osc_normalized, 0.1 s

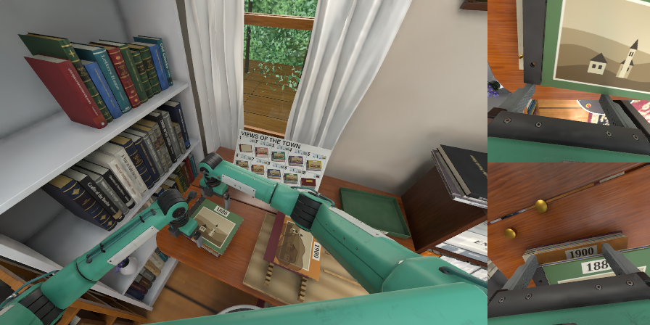R 595 85 79, -10 1 -100, -58 -82 5, 110. L 449 191 80, -5 -2 -100, -58 -82 5, 110. Base. Head -6 45. Camera 139 23 774, 70 -9 -71, -10 -99 2

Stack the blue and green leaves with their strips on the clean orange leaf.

[-0.042, -0.060, 0.006, 0.000, 0.000, 0.000, -1.00, -0.041, -0.059, 0.006, 0.000, 0.000, 0.000, -1.00, 0.000, 0.000, 0.000, 0.000, 0.000]
